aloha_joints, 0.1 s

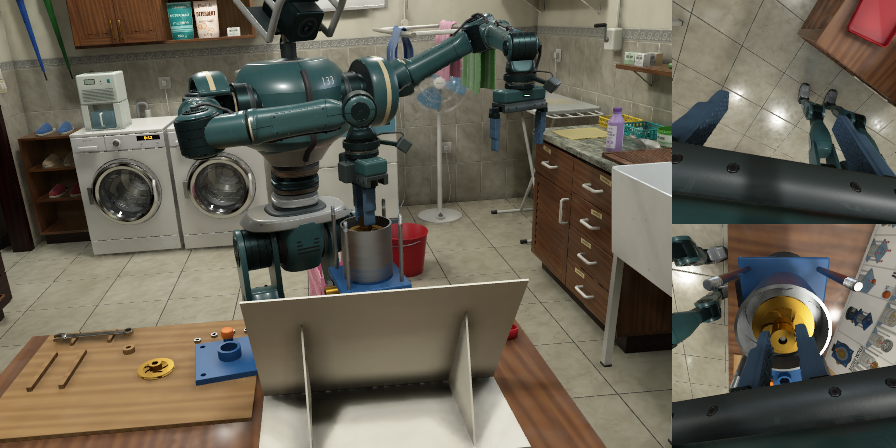R joints 90 16 -84 84 -91 95 155, 481 -23 1093, 0 1 -100, 100 6 0, 24. L joints -19 116 21 105 114 -84 23, 395 406 1168, 0 0 -100, 0 -100 0, 110. Torso joints 496. Base. Camera 1488 -484 1463, -88 35 -33, 39 92 -6
[-0.324, 2.017, 0.367, 1.838, 1.982, -1.471, 0.400, 1.00, 1.565, 0.277, -1.467, 1.474, -1.582, 1.666, 2.709, 0.22, 0.496, 0.000, 0.000, 0.000]

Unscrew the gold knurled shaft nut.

[-0.326, 2.018, 0.368, 1.837, 1.983, -1.471, 0.400, 1.00, 1.564, 0.277, -1.467, 1.472, -1.582, 1.665, 2.333, 0.00, 0.496, 0.000, 0.000, 0.000]
